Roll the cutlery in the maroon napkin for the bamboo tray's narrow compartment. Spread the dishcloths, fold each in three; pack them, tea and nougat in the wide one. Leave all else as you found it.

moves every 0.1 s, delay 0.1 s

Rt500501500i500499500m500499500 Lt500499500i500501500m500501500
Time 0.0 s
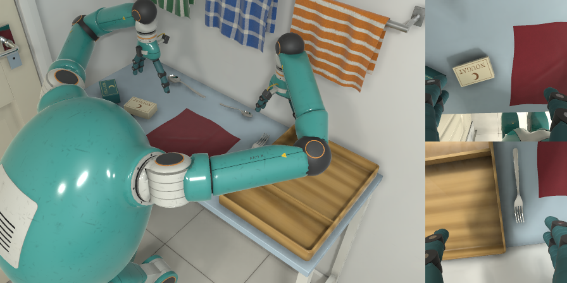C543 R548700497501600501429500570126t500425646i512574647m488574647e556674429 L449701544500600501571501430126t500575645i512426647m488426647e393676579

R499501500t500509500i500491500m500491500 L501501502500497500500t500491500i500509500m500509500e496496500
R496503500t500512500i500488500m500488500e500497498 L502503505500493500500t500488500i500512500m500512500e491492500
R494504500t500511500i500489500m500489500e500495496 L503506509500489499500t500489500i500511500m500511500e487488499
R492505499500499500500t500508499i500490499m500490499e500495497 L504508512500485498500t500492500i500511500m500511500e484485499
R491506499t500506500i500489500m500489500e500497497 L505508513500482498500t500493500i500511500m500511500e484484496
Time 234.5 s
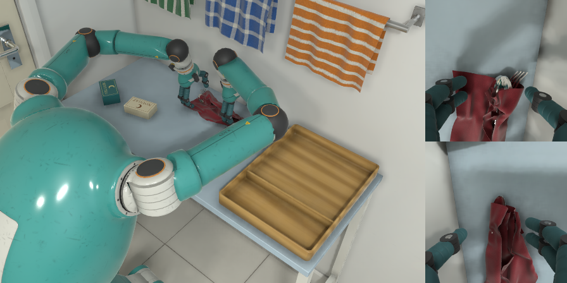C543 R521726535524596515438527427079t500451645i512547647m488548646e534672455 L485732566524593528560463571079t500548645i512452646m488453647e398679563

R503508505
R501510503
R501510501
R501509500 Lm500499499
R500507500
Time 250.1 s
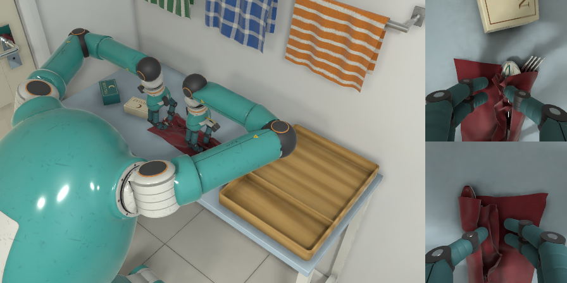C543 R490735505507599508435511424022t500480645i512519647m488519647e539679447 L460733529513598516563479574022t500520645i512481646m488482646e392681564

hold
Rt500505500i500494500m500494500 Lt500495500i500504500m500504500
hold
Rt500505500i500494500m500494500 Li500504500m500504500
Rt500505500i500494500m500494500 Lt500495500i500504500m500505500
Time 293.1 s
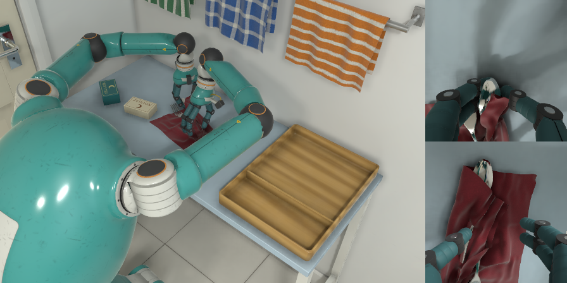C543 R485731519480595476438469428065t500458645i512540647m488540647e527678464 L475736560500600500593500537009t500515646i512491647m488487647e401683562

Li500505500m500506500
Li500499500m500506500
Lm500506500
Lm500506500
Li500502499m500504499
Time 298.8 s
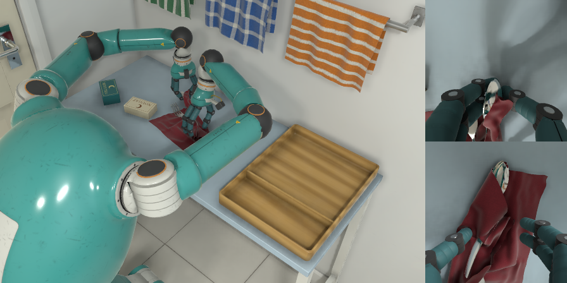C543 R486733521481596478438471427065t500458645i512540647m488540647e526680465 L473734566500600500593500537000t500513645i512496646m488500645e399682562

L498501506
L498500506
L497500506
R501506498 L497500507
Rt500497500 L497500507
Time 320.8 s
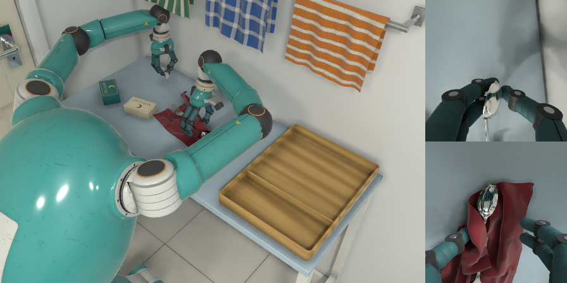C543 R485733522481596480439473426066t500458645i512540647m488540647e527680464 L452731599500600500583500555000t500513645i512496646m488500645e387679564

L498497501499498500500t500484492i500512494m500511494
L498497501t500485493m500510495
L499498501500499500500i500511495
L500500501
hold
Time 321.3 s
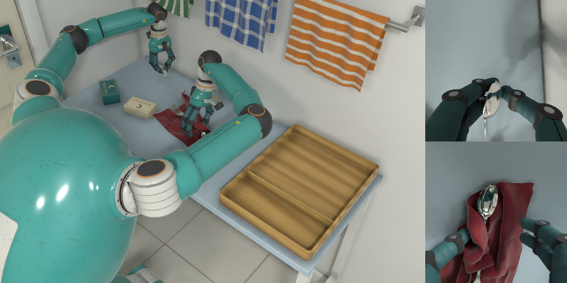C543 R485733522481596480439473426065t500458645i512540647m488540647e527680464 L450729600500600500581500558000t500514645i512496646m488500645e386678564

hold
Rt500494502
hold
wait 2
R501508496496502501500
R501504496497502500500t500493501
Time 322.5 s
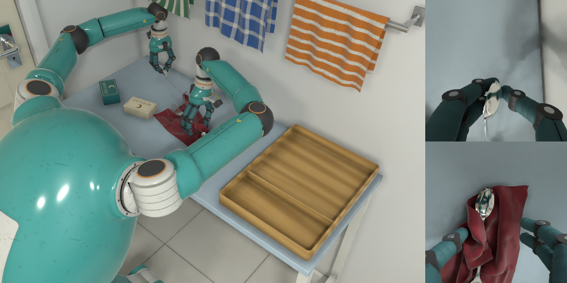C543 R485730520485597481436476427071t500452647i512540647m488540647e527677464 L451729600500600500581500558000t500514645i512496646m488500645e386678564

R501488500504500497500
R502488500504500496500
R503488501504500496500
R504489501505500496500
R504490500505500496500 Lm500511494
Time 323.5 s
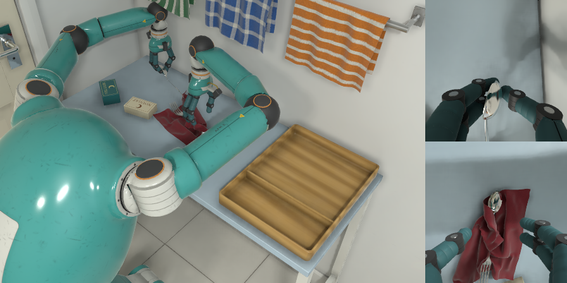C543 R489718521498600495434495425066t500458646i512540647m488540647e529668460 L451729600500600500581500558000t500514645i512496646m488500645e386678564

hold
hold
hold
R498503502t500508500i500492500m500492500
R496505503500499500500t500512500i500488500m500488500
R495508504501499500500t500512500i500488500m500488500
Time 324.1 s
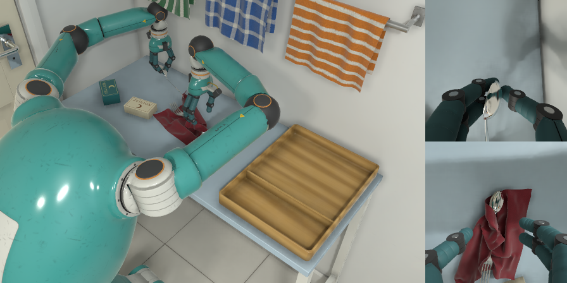C543 R488719522499600496434497425059t500461646i512537647m488537647e529668460 L451729600500600500581500558000t500514645i512496646m488500645e386678564

R494510505t500512500i500488500m500488500
R493510506501500499500t500505499i500496499m500496499
R493510506502499499500t500514496i500489497m500489497
R493509505t500504499i500497499m500497499
R494508505t500511497i500491498m500491498
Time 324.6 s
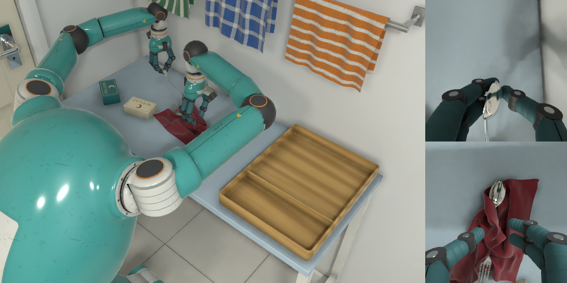C543 R485724525500600499435499424027t500478644i512522645m488522646e527671463 L451729600500600500581500558000t500514645i512496646m488500645e386678564

R495507504501500500500t500497502i500502501m500502501
R497505503m500502501
R499502501
hold
R500500500
hold
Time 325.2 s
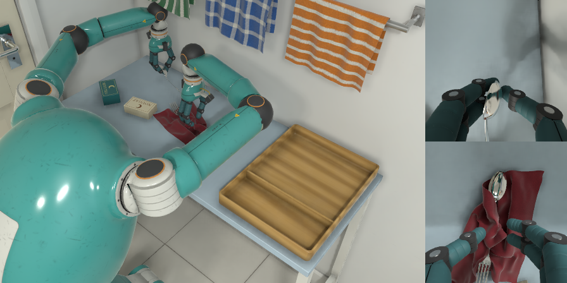C543 R483726526500600500435499424028t500477646i512523646m488522646e526672465 L451729600500600500581500558000t500514645i512496646m488500645e386678564

Rt500496500i500503500m500504500
R502501500
R504503499m500503500
R505505499499500501500
R506506499
R506506499499500501500
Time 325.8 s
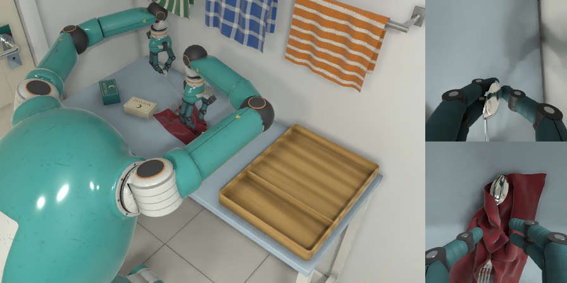C543 R485728526499600499435498424035t500473646i512525646m488526646e527673464 L451729600500600500581500558000t500514645i512496646m488500645e386678564

R504506499
R503507499499500501500
R502507499
R502507500 Li500510495m500512493
R501507500499500500500
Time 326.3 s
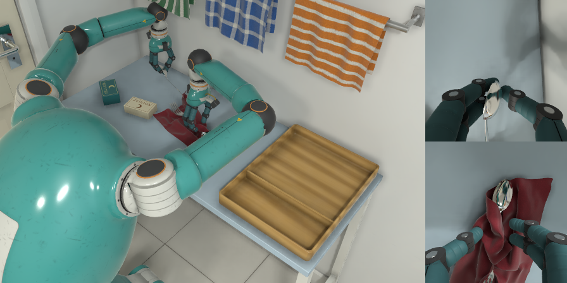C543 R487732526497600497435496424036t500473646i512525646m488526646e528675463 L451729600500600500581500558000t500514645i512496646m488500645e386678564

R500506500
R500504500500500501500
hold
hold
hold
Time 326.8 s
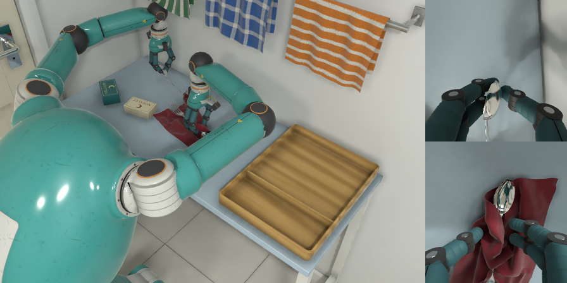C543 R487734526496600497435495424036t500473646i512525646m488526646e528677463 L451729600500600500581500558000t500513645i512496646m488500645e386678564

hold
Rt500505500i500496500m500495500
hold
Rt500505500
R501500501t500505500i500496500m500495500
Rt500505500i500496500m500495500
Rt500505500i500496500
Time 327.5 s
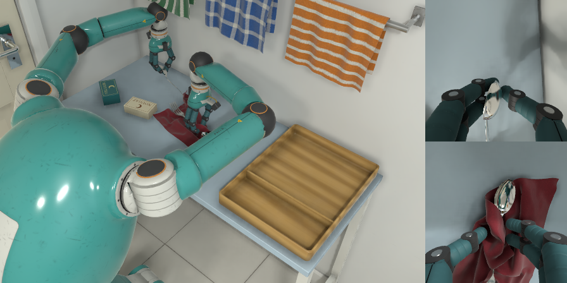C543 R487734526496600497435495424023t500480646i512521646m488520646e528677463 L451729600500600500581500558000t500513645i512496646m488500645e386678564

R500499500t500505500i500496500m500495500
R501499501t500505500i500496500m500495500
Rt500505500i500496500
Rt500505500i500496500m500495500
Rt500505500i500496500m500495500
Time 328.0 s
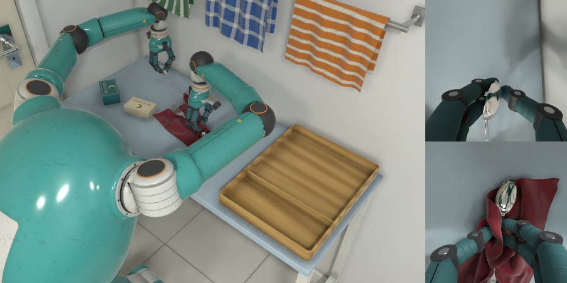C543 R487734526496600497435495424010t500487646i512515646m488513646e528677463 L451729600500600500581500558000t500513645i512496646m488500645e386678564

R501500501t500505500i500496500m500495500
Rt500505500i500496500m500495500
Rt500505500i500496500m500495500
Rt500505500i500496500m500495500
R500500501t500505500i500496500m500495500
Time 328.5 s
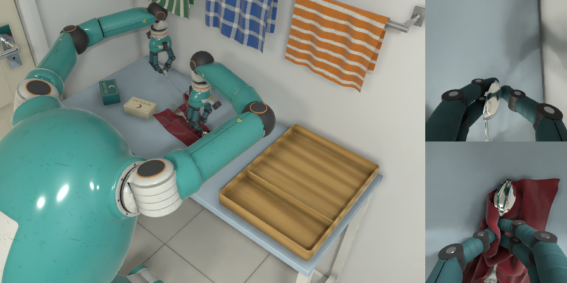C543 R488733526497600497435495424000t500494646i512510646m488507647e528677463 L451729600500600500581500558000t500513645i512496646m488500645e386678564

R501500501i500495500m500493499
Rt500502499i500495500
R501501500i500494499m500496498
Ri500493499
R501502501t500505498i500498499m500496498
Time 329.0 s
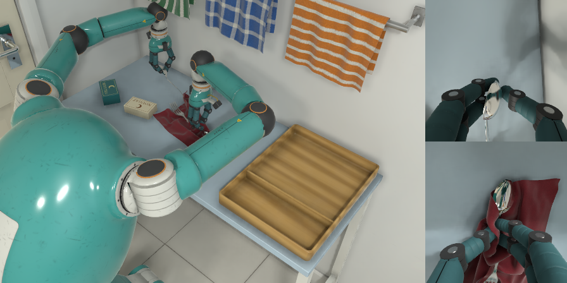C543 R488733527497600497435495424000t500493647i512506647m488506648e528677463 L451729600500600500581500558000t500513645i512496646m488500645e386678564

Rt500508496i500496498m500493497
Rt500511495i500494497m500491497
Rt500512495i500493497m500490496
R501501501
hold
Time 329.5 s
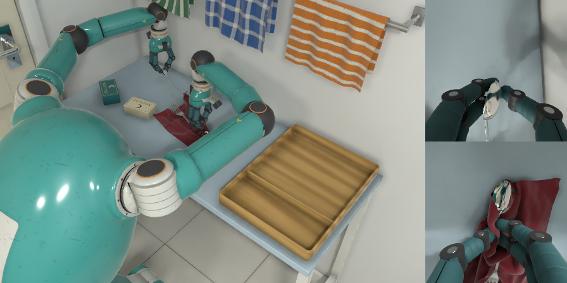C543 R488733527497600497435495424000t500494647i512506647m488505648e528677463 L451729600500600500581500558000t500513645i512496646m488500645e386678564

R501502501
hold
hold
hold
R501502501
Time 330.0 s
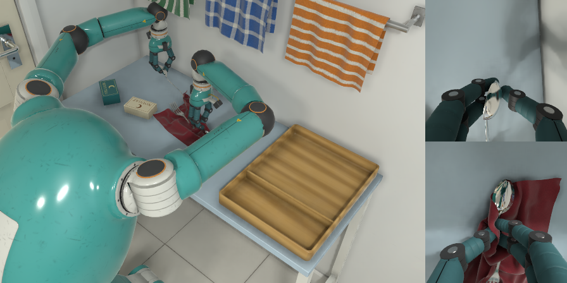C543 R488733528497600497435495424000t500494647i512506647m488505648e527677464 L451729600500600500581500558000t500513645i512496646m488500645e386678564

hold
R501503500
R501503500
R501503500
R501504501
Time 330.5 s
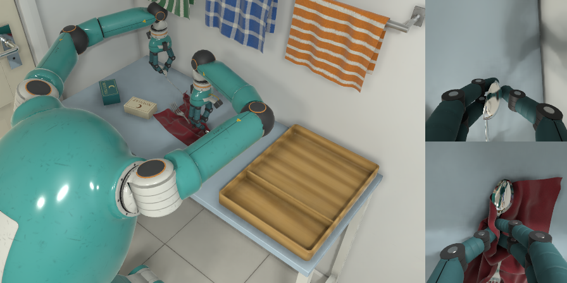C543 R489733528497600497435495424000t500494647i512506647m488505648e527677464 L451729600500600500581500558000t500513645i512496646m488500645e386678564

hold
R501504500
hold
R502505500
hold
R501505500
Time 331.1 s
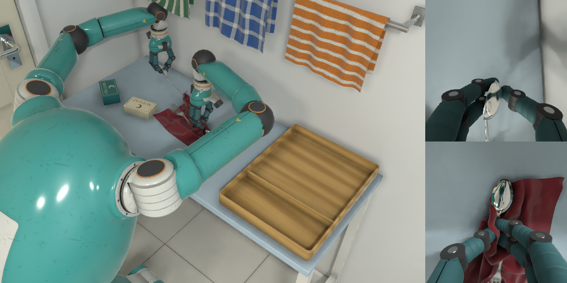C543 R489733528497600497435495424000t500494647i512507647m488505648e527677464 L451729600500600500581500558000t500513645i512496646m488500645e386678564

R501505501
hold
R502506500
hold
R501506500
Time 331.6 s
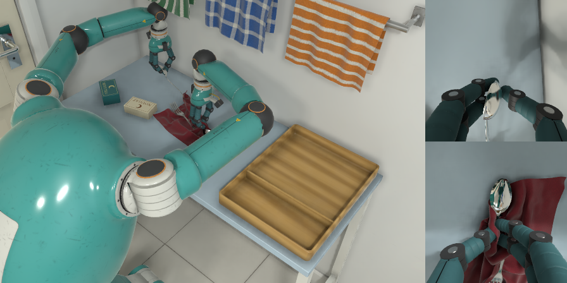C543 R489734529497600497435495424000t500494647i512507647m488505648e527677464 L451729600500600500581500558000t500513645i512496646m488500645e386678564

hold
Li500510496m500512493
hold
hold
hold
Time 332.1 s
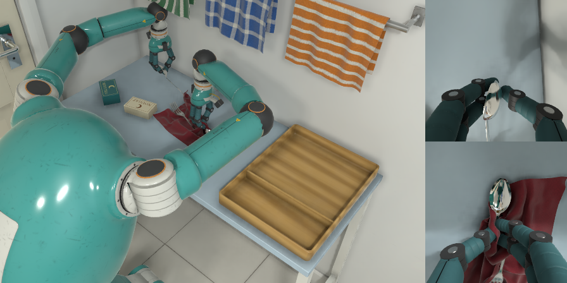C543 R489734529497600497435495424000t500494647i512507647m488505648e527677464 L450729600500600500581500558000t500513645i512495647m488500644e386678564

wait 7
R501503499
R502499499t500514493i500491496m500489495
R503495500500501499500i500490496m500488495
R503491500
R503490500t500513494i500491496m500489495
R504491501501500499500t500509496i500494498m500492497
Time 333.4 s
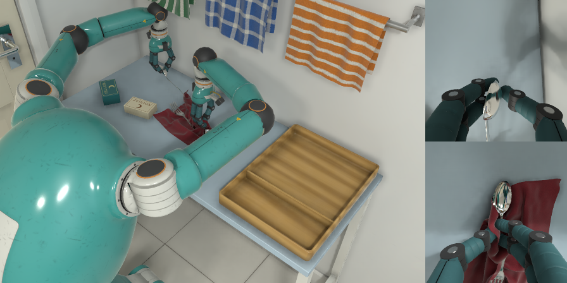C543 R491731529498600497435496424000t500494647i512506647m488505648e527676464 L451729600500600500581500558000t500513645i512495647m488500644e386678564

R506493501t500508496i500495498m500493497
R508493501
R510494501501500499500
R511495502
R511496502
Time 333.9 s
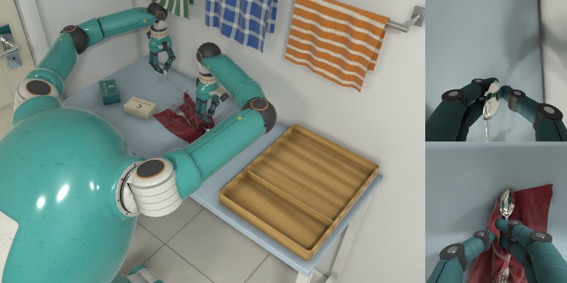C543 R495727529499600498435498424000t500494647i512506647m488505648e528673463 L451729600500600500581500558000t500513645i512495647m488500644e386678564

R511497502501500499500
R509498502
R507499501
hold
hold
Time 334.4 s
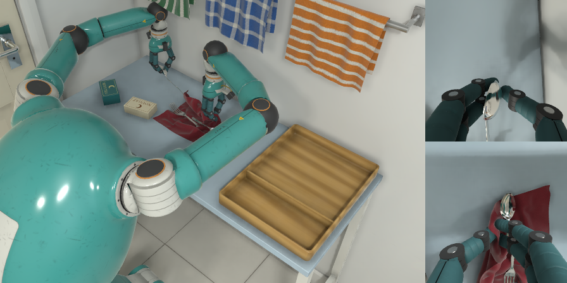C543 R500726530500600499435500424000t500494647i512506647m488505648e529672461 L451729600500600500581500558000t500513645i512495647m488500644e386678564

hold
hold
hold
hold
hold
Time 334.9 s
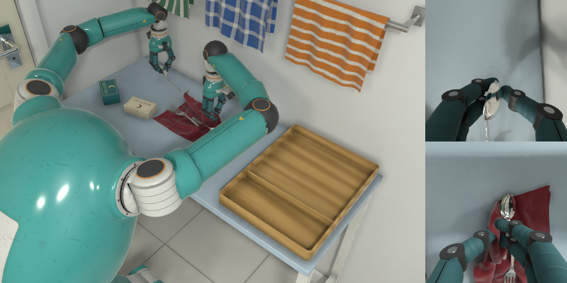C543 R500726530500600499435500424000t500494647i512506647m488505648e529672461 L451729600500600500581500558000t500513645i512495647m488500644e386678564

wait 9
R503500500 L500500500500499500500
R506500500 L500500500500498500500
R508500501 L500500500500497500500
R510500501501500500500 L499500499500496500500
R510499501 L499500499500496500500
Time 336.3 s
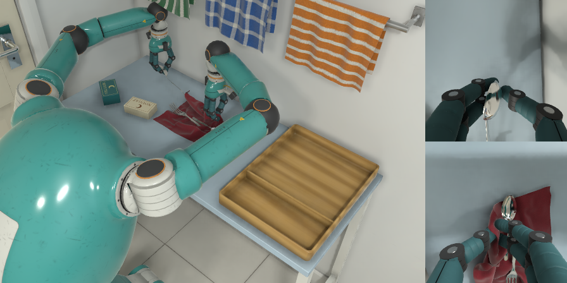C543 R502726530500600499435500424000t500494647i512506647m488505648e530672461 L451729600500600500580500560000t500513645i512495647m488500644e386678564

R510499501 L499500500500496500500
R510500501500499500500 L500501500500496500500
R510500501 L500501500500496500500
R509500502 L499501499500496500500
R509500502 L499500499500496500500
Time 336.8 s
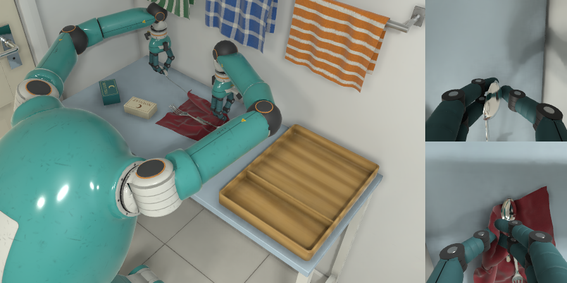C543 R507726531500600500435500424000t500494647i512506647m488505648e531672459 L450729600500600500575500567000t500513645i512495647m488500644e385679564

R509501502 L499500500500496500500
R510502502 L500500500500496500500
R509503502 L500501500500496500500
R508504502 L499501500500496500500
R508505502 L499500500500496500500
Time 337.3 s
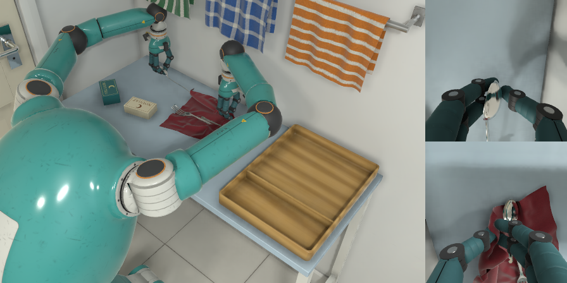C543 R513726532500600500435500424000t500494647i512506647m488505648e531673459 L450730600500600500569500572000t500513645i512495647m488501644e385679564

R508506502 L499500500500496500500
R508506503 L500500499500496500500
R507505503 L500500500500496500500
R505504502 L499500500
R504503501 L499500500500498500500
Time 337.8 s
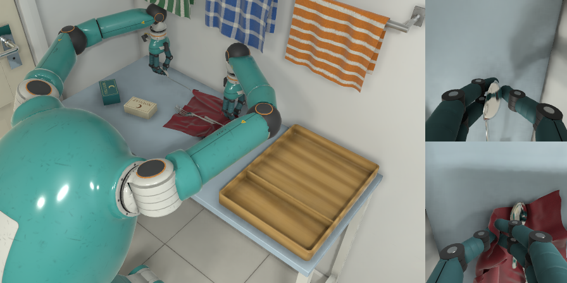C543 R517729534500600500435500424000t500494647i512506647m488505648e531675460 L450730599500600500563500577000t500513645i512495647m488501644e384679564

R502502500
hold
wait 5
L500499499
hold
hold
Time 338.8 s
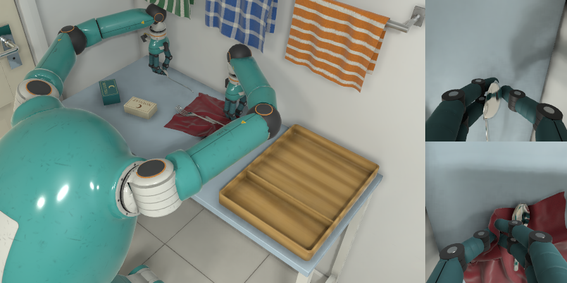C543 R518730534500600500435500424000t500494647i512506647m488505648e531675460 L449730599500600500562500578000t500513645i512495647m488500644e384679565

hold
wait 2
R502501500
R505502499
R508503498
R508504498
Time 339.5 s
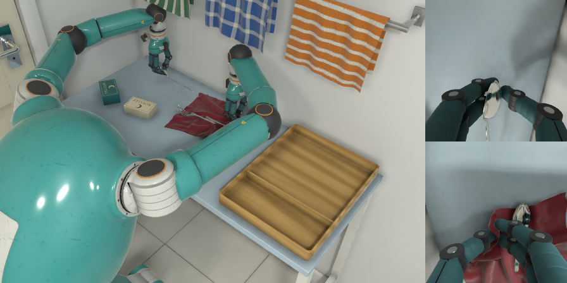C543 R519731534500600500435500424000t500494647i512506647m488505648e531675459 L449730599500600500562500578000t500513645i512495647m488500644e384679565

R508505498
R508505498
R508505499
R506505499
R504504499 Li500511495m500511494
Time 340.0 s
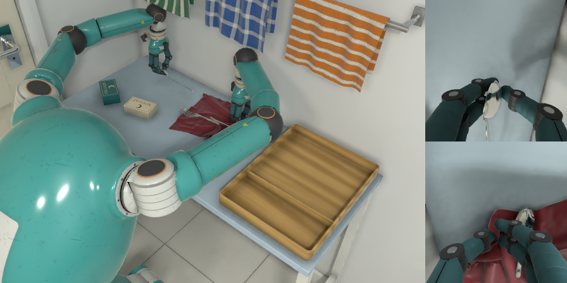C543 R523733533500600500435500424000t500494647i512506647m488505648e532677458 L449730599500600500562500578000t500513645i512495647m488500644e384679565

R503503499
R502502500
hold
hold
hold
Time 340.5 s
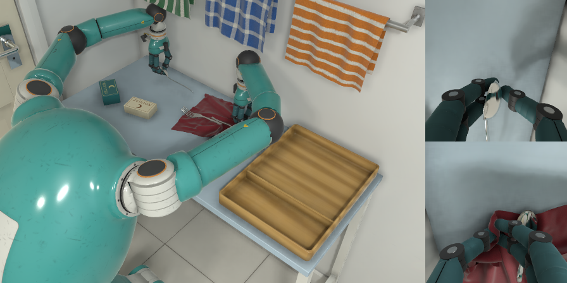C543 R524735533500600500435500424000t500494647i512506647m488505648e533677458 L449730599500600500562500578000t500513645i512495647m488500644e384679565

R499494500500500501500
R499488500t500501498i500501499m500500498
R498484500t500489499i500512500m500512499
R496482500500499500500t500480499i500519500m500520499
R491482502t500480500i500518500m500520500
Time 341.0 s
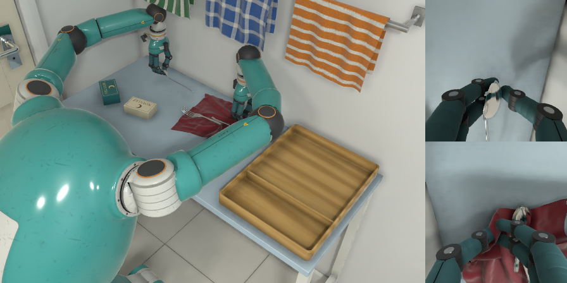C543 R524729533499600500435500424005t500489646i512512647m488510647e532675458 L449730599500600500562500578000t500513645i512495647m488500644e384679565

R486483504500498500500m500513500
R481484505500497500500t500495500
R479487505
R480490505500498500500
R481493505500497500500
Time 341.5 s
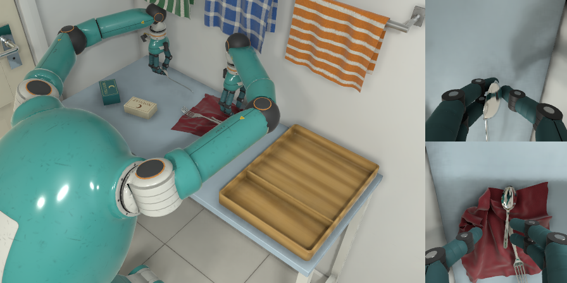C543 R515721535500600500438500421037t500472646i512526646m488526647e530671460 L449730599500600500562500578000t500513645i512495647m488500644e384679565

R480494504500497500500
R479495503500497500500
R479496503500497500500
R479497503500497500500
R479498502500497500500
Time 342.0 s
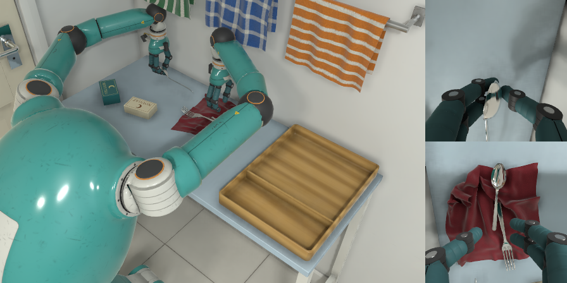C543 R503718537500600500443500418037t500472646i512527646m488526647e526669464 L449730599500600500562500578000t500513645i512495647m488500644e384679565

R481498502500498500500
R485499501500498501500
R490500501
R495500500500499500500 L500500500
hold
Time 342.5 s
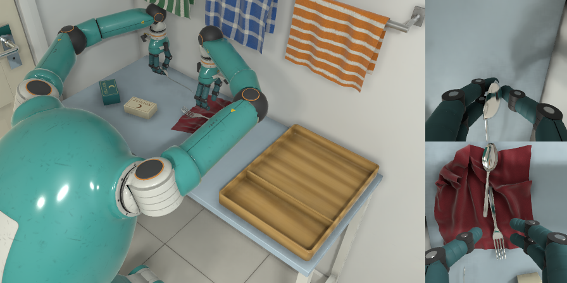C543 R495718537499600500446500416037t500472646i512527646m488526647e523669467 L449730599500600500562500578000t500513645i512495647m488500644e384679565

R500500500
hold
hold
hold
hold
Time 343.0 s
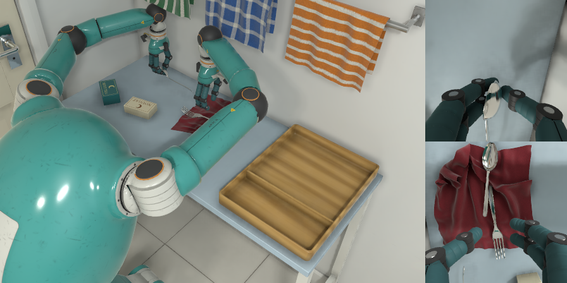C543 R495717537500600500446500416037t500472646i512527646m488526647e522669467 L449730599500600500562500578000t500513645i512495647m488500644e384679565

hold
hold
hold
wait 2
R498504502t500506500i500495500m500495500
R496508503500499500500
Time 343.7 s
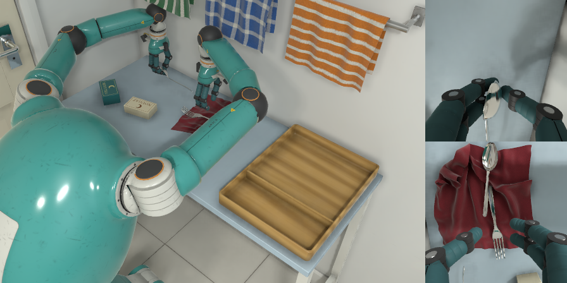C543 R495717537499600500446500416037t500472646i512527646m488526647e522669467 L449730599500600500562500578000t500513645i512495647m488500644e384679565

R494512504500497500500t500506500m500495500
R494515505500497500500t500501500i500499500m500499500
R495516505500497500500t500504498i500497499m500497499
R496517504500497500500t500501500i500497500m500498500
R497517502500498500500t500504499m500497499
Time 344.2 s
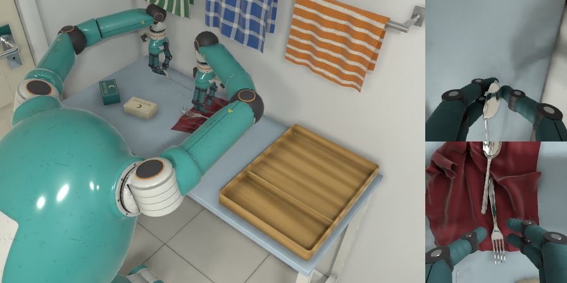C543 R492724540499600500450500413026t500479645i512522646m488521646e520672470 L449730599500600500562500578000t500513645i512495647m488500644e384679565

R498516501t500507498i500496499m500495499
R499516501500499499500t500499500i500501500m500501500
R499515501t500497501i500500501m500501501
R499511500i500501501
R500508500
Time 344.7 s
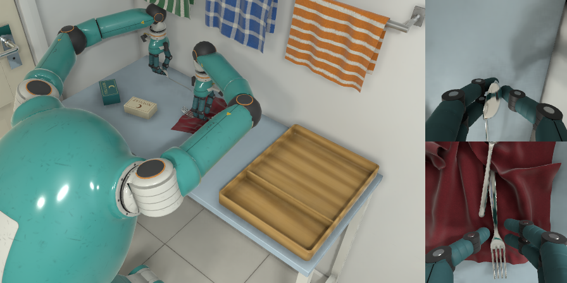C543 R491733541500600500452500412021t500482645i512519646m488519646e519677471 L449730599500600500562500578000t500513645i512495647m488500644e384679565

hold
hold
hold
Rt500505500i500495500m500495500
hold
Ri500495500m500495500
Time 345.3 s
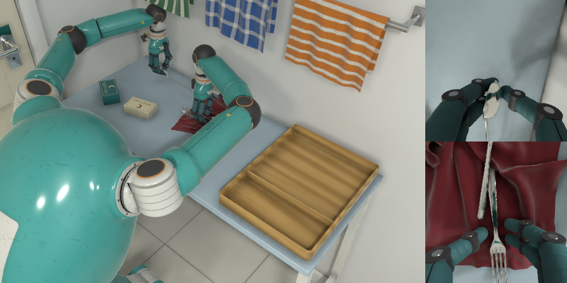C543 R491735541500600500452500412021t500481645i512519647m488519647e519678471 L449730599500600500562500578000t500513645i512495647m488500644e384679565

Rt500505500i500494500m500495500
Ri500495500m500495500
Rt500505500i500494500m500495500
Rt500505500i500494500m500494500
Rt500499500i500494500m500499500
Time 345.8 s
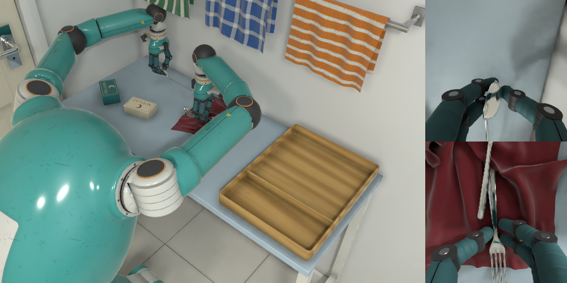C543 R491735541500600500452500412006t500488645i512511647m488512647e519678471 L449730599500600500562500578000t500513645i512495647m488500644e384679565

Rt500502499i500498499m500497499
Rt500507497i500495497m500494497
Rt500512495i500492496m500491496
Rt500513495i500491496m500490496
Rt500510496i500493497m500492497
R500501500t500506498i500496498m500495498
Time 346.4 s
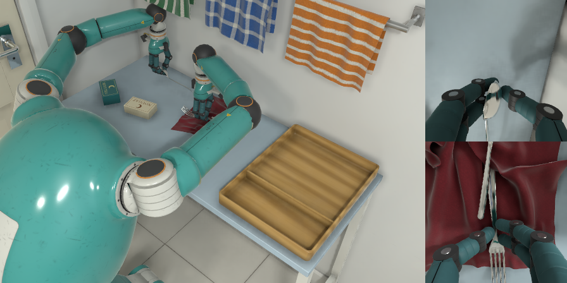C543 R491735541500600500452500412002t500490645i512507646m488510647e519678471 L449730599500600500562500578000t500513645i512495647m488500644e384679565

R500501500
R500500500i500496499
R500498500 Li500512494
R500496500
R500495500
R500494500m500497499
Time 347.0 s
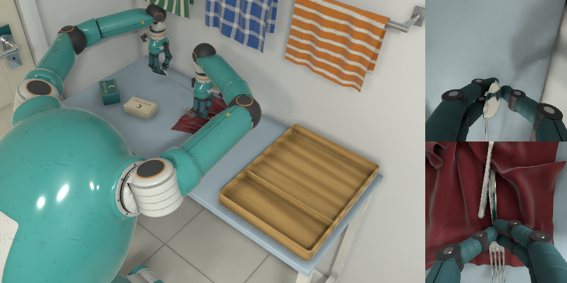C543 R491734541500600500452500412000t500494644i512504646m488506645e519677471 L449730599500600500562500578000t500513645i512496646m488500644e384679565

R500494500t500503499i500497499
R500494500t500504498m500497499
R500502500t500505498i500496498m500496499
Rt500505498i500495498m500496499
Rt500506498m500495499
